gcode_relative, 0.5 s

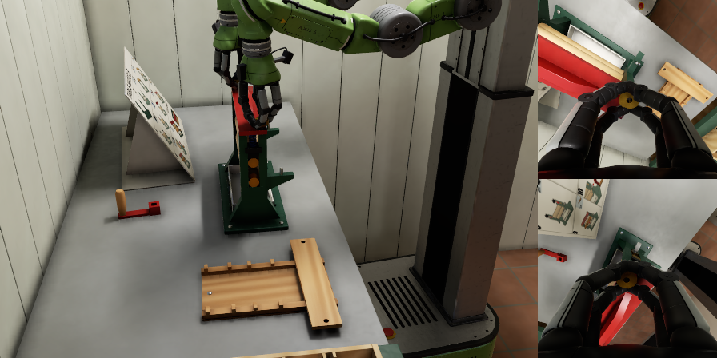R 549 -68 262, 0 0 -100, -93 -38 0, 0, tips 19 -3 144, 18 4 144, -18 5 145, -18 -7 145. L 537 184 263, -4 -1 -100, -39 92 1, 0, tips 20 2 144, 18 -3 146, -18 -2 144, -18 10 145. Base. Camera 784 1319 763, -20 -85 -49, -97 23 -1

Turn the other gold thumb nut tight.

T1 G91 G1 X0.4 Y-0.2 Z-0.1 A-0.4 B0.1 C-59.0 S0.0
T1 M100 (thumb) -0.5 1.0 -0.1
T1 M100 (ring) 0.0 1.7 0.1
T2 G91 G1 X-0.1 Y0.7 Z0.2 A0.4 B-0.1 C-59.5 S0.0
T2 M100 (thumb) 0.6 0.6 0.9
